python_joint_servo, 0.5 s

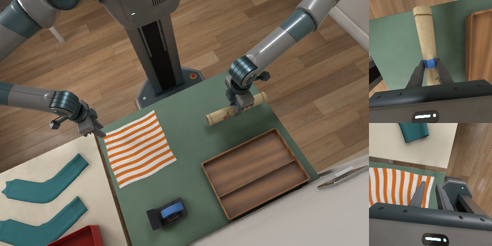R joints 36 80 -64 137 -116 78 147, 346 -395 838, 0 0 -100, -100 -1 0, 32. L joints 82 37 -104 115 -104 75 -12, 519 157 850, 1 0 -100, 100 -3 1, 36. Torso joints 740. Base. Camera 841 -117 1702, -39 6 -92, 41 91 -11
right.servo_j([0.637, 1.394, -1.115, 2.393, -2.023, 1.362, 2.571])
right.gripper.move(0.032)
left.servo_j([1.438, 0.649, -1.816, 2.003, -1.820, 1.317, -0.204])
left.gripper.move(0.036)
torso.move(0.740)
base.move(0.000, 0.000, 0.000)

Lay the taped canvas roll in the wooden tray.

right.servo_j([0.635, 1.393, -1.116, 2.392, -2.025, 1.360, 2.571])
left.servo_j([1.485, 0.563, -1.782, 1.784, -1.778, 1.307, -0.325])
left.gripper.move(0.030)
torso.move(0.741)
